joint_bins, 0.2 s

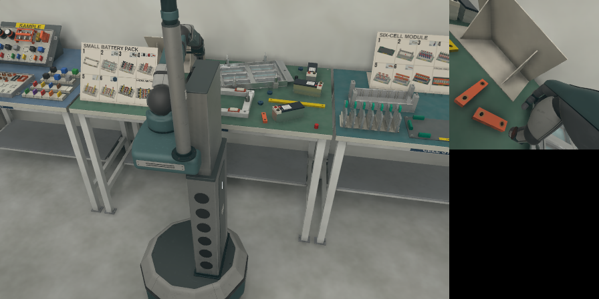R joints 88 63 59 20 -3, 103 -751 915, -3 0 -100, 7 -100 0, 27, tips 15 18 124, 15 75 126, 7 44 74. Torso joints 683. Base. Camera -399 1211 1947, 14 -77 -63, -98 -17 -1

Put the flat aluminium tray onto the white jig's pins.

128 128 128 128 128 71 128 128 128 128 128 128 128 128 128 128 100 128 132
